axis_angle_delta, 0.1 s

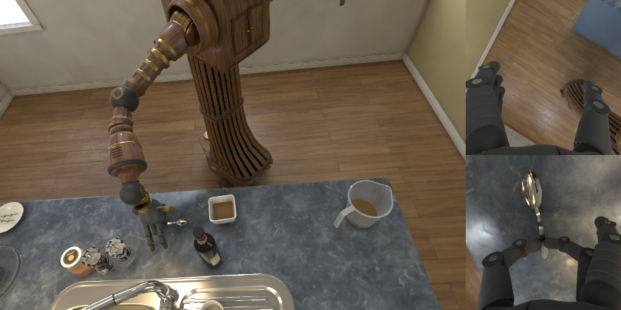R 378 -759 37, 13 7 -99, 67 -74 4, 2, tips 0 -12 128, 23 84 142, 0 8 131, -23 92 138. L 416 371 438, 43 -6 -90, -30 -95 -9, 126, tips 0 76 145, 23 -74 147, 0 -74 147, -23 -74 147. Camera 932 -812 1022, -47 37 -80, 72 69 -10

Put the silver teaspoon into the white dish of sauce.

right position: 1.2 0.8 1.6; rotation: -0.40 0.42 0.81 6.1; gripper: 0.0; thumb: 0.0 0.1 -0.1; index: 0.0 0.0 0.0; middle: 0.0 -0.5 -0.2
left position: 0.3 0.0 -0.1; rotation: 0.16 0.94 -0.30 0.1; index: 0.0 0.0 0.0; middle: 0.0 0.0 0.0; ring: 0.0 0.0 0.0
